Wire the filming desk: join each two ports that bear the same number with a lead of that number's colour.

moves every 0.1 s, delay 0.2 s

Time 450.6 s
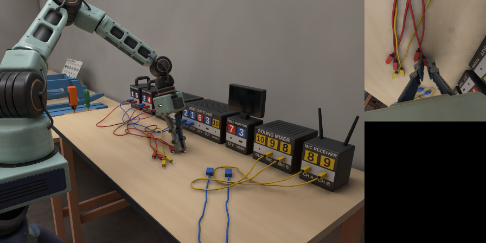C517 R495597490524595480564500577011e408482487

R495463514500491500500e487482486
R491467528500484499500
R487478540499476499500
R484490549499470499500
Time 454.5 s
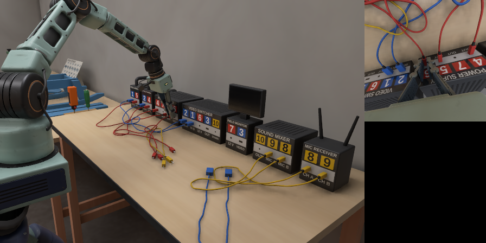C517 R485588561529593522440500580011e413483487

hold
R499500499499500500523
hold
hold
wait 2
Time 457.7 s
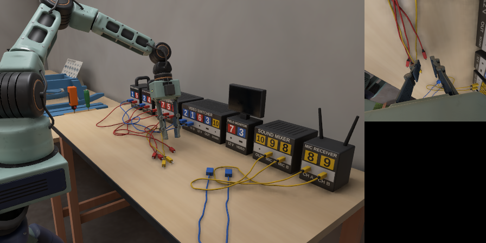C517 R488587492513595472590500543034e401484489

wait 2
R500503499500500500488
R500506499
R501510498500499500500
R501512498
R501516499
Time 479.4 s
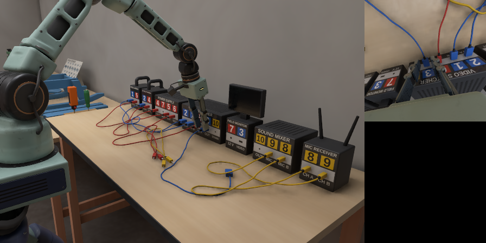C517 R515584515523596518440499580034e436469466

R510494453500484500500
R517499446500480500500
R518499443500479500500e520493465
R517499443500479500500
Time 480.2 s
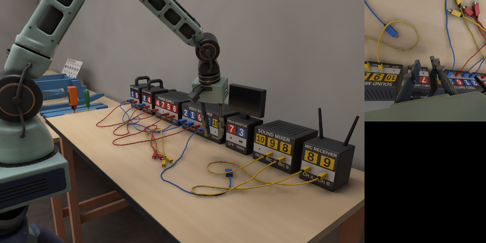C517 R524578472512595528408500539034e446459438

R515501449500481500500
R512508461500486500500
R508515476500491499500
R503519489500495499500
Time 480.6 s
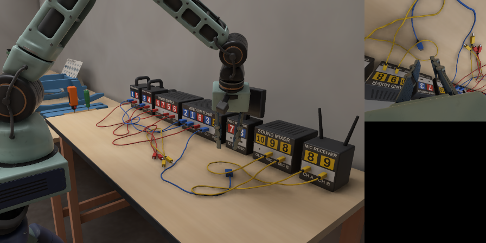C517 R531578449503595531401500511034e455462425

R501518497
R500512500
R500506501
hold
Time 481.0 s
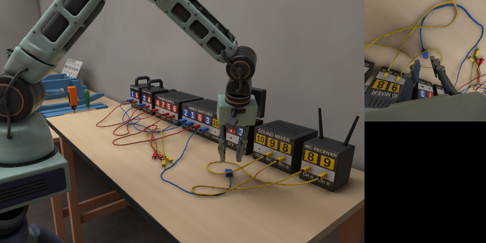C517 R532586444501595531400500504034e461466422

hold
hold
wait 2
R500503505500501500492
R499506510
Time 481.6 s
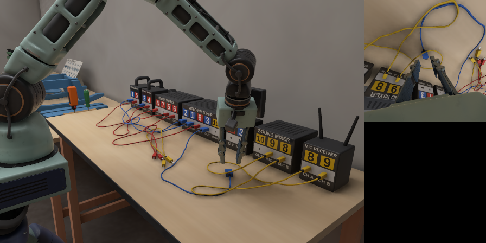C517 R532587445501595531400500504034e461467422

R499510512
R500512510501501500500
R500517506
R500519502e509509505
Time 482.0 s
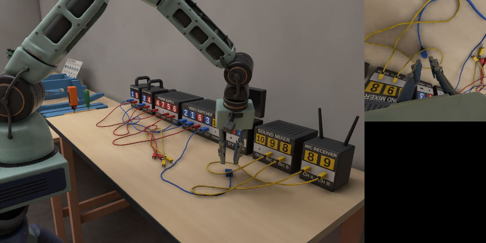C517 R532590449502595531400500505026e462468423

R500515500e507508504
R500510500500500500506e504505501
R500504500e502502500
Re501500500
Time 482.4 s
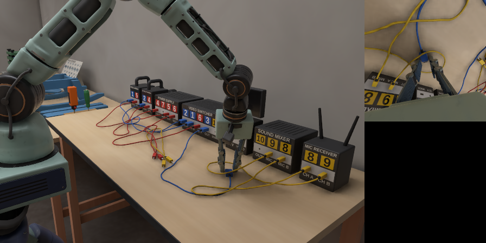C517 R532596450502595532400500506026e465471425

hold
R500500499
R499500496
R499500492
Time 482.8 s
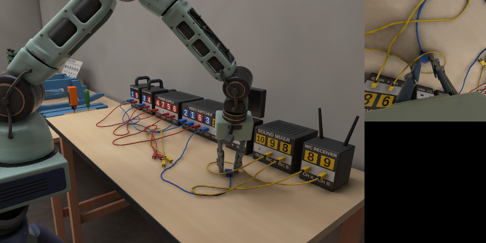C517 R532597450502595532400500506032e466472425

R500500490
R500500490500500500468
R499500494
hold
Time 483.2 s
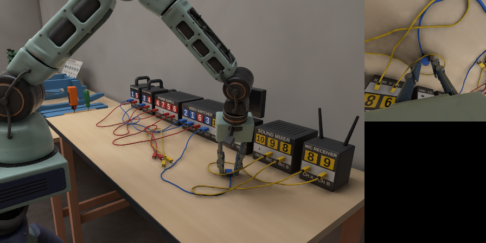C517 R532597446502595532400500506032e466471423

hold
R501500500
hold
hold
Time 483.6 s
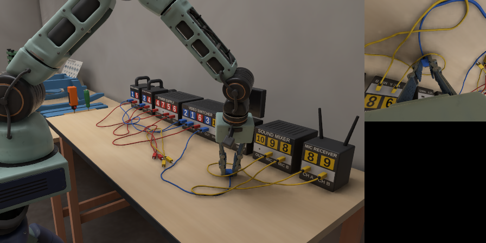C517 R532597445502595532400500506020e466471422

hold
R500492505
R500483512500501500500
R501473522499505500500
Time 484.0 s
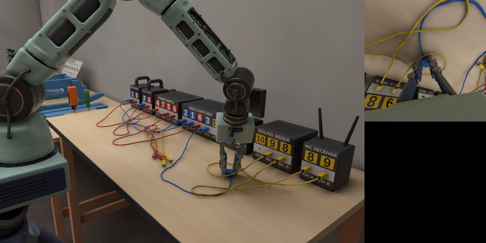C517 R532597445502595532400500506020e466471422

R502469531500512500500
R502473539500524500500
R502481542500536500500
R502491541501541500500
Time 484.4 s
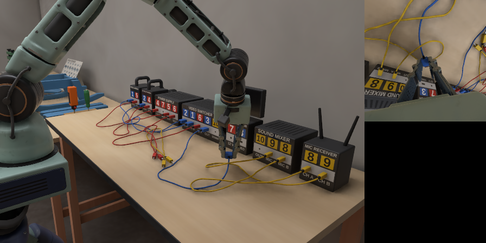C517 R533585456506595531402500520020e460466427

R503498536501541500500
R507505529501532499500
R510510524500521499500
R511512516500510500500
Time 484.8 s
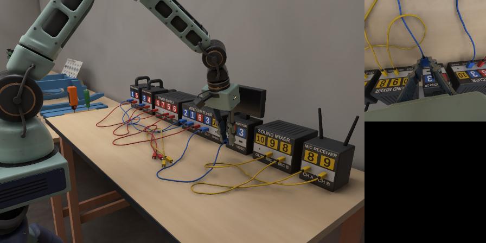C517 R534582473523595523429500570020e450463441

R511512510
R508508505
R504502503
R501499502
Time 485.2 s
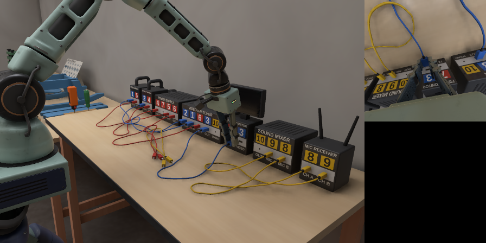C517 R539587479526595519439500579020e451468450

hold
hold
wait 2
R503500501499501501500
R505501503498502502500
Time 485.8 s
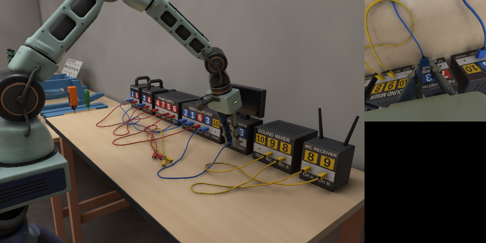C517 R539587480526595520439500579020e452469450

R507502505
R508501506e503508508
R509500506
R509500508
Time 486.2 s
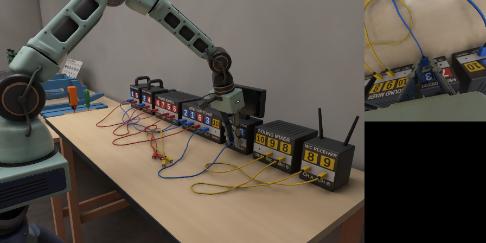C517 R542588481524595518440501580020e453471453

R512500509
R514501511
R512501509
R511501508
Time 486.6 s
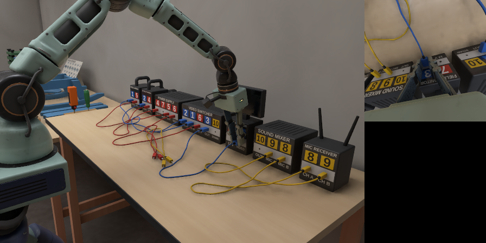C517 R544588483523596517440500580020e455474455

R505501504
R499501500
R498501499
hold
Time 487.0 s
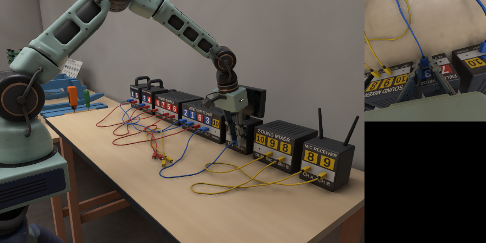C517 R544588483524596517440500580020e455474455

R499500500500500501500
hold
hold
R499500500500500500514
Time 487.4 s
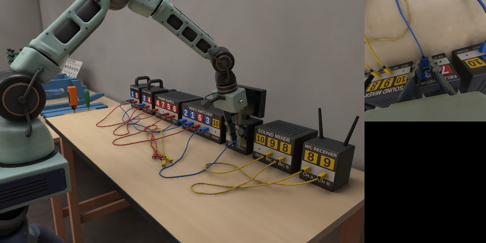C517 R544588483524595518441500580020e455473454

hold
hold
hold
hold
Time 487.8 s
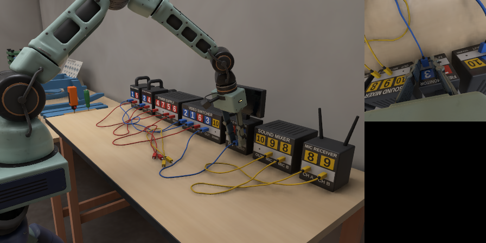C517 R543588483524595518441500580034e454473454

hold
R496494496
R490486492500501500500
R481479489500505500500
R472478488500512500500
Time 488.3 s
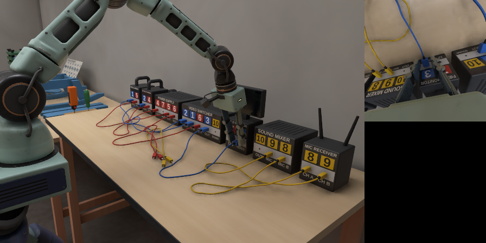C517 R542586482524595518441500581034e454472454

R462485490500523500500
R455493493500534501500
R451498495500540501500e447493527
R449500494499543500500
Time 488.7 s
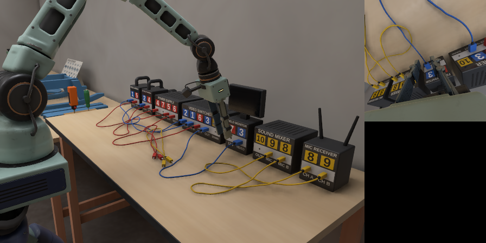C517 R528578477529595512463500593034e440463453

R446499494499545500500
R446499494499545500500
R447500494499544501500e448516530
R450500495499541501500e454519527
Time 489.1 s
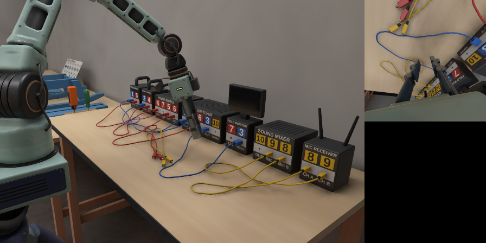C517 R506578474530595493526499596034e417461464

R461507496499532500500
R475515498499521500500
R488520499500511501500
R496519500500504501500
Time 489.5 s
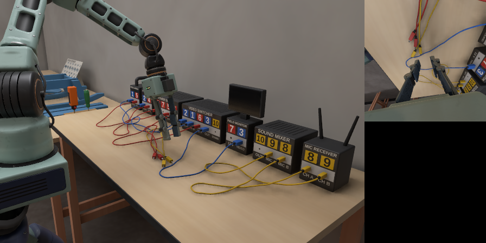C517 R487580472522595478572499570034e398467474

R500512500
R500506501
hold
hold
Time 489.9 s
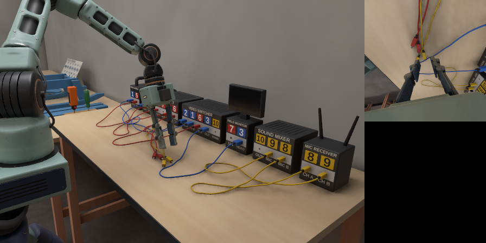C517 R485586472520595476576500565034e398472479

R500500500
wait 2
R502503496500504500483
R505506492500508500500
R506510491500509500500
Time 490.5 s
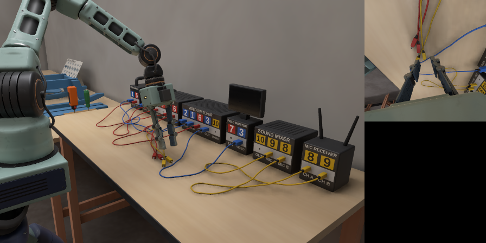C517 R485587471520595477577500564033e398472479

R505512492500508500500
R503516496500505500500
R501519499
R500516500
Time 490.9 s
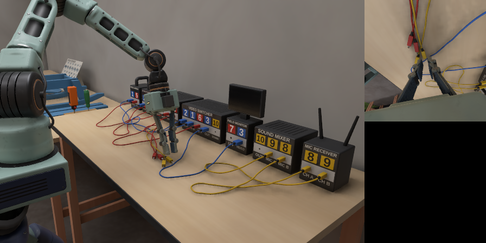C517 R487591468517595474584500554017e402475482

R500509499500500500506
R500508500
hold
hold
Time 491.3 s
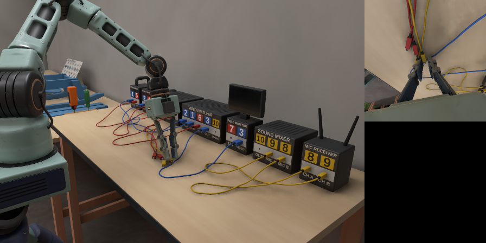C517 R488595468516595474584500554017e405478484

R500507499
R497504503
R493503507500500499490
R494503507500500500490
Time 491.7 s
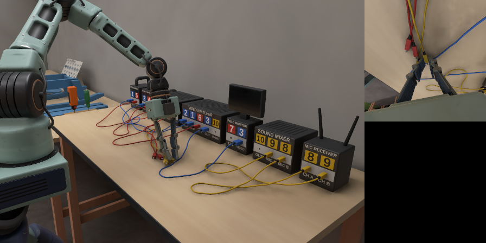C517 R488596468516595474584500554021e405478485

R497501503500500500477
hold
hold
hold
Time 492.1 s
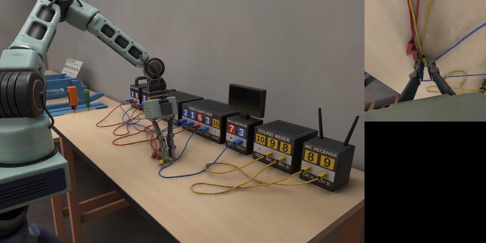C517 R486597471517595474584500554011e403479485

hold
hold
R500491499
R501480499500499500500
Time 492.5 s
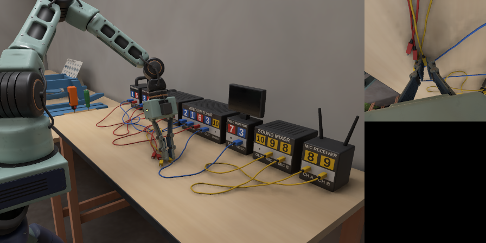C517 R486597470517595474584500554011e403479485

R506468499500495500500
R513462498500490500500e496482483
R527468494500480500500
R540478492500469500500
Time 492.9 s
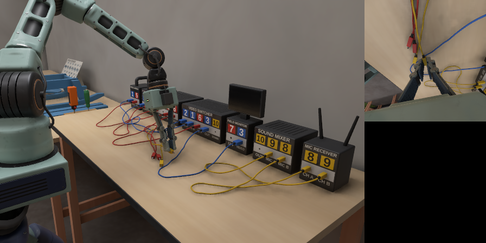C517 R487587470518595475581500558011e401475481

R549490490500464500500
R551496490500461499500
R550499491500461499500
R549500490500461499500
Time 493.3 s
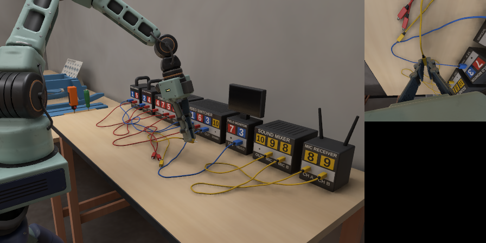C517 R505579467527595486547500589011e411465471

R549500490501461500500
R549499491501461500500
R548499491501462500500
R546502492501464499500
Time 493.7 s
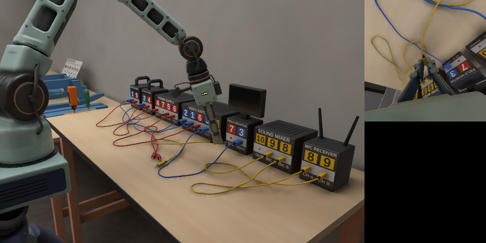C517 R527579463530595503489501599011e432460455

R540509497501471499500
R532518503501480500500
R522521507500490500500
R514519508
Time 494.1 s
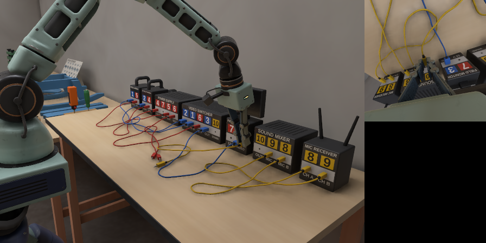C517 R545581460525595517444500583011e452465443

R507511506
R503505504e503504506
R502500502e500502504
Re500501502
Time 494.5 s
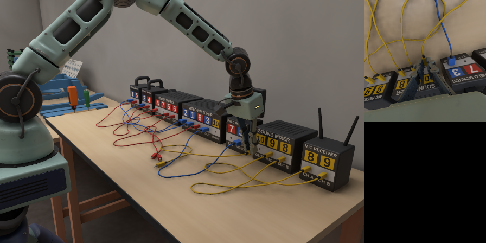C517 R551587463524595518440500580011e461473443

hold
hold
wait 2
R502500502499500500500
R504500504499500501500
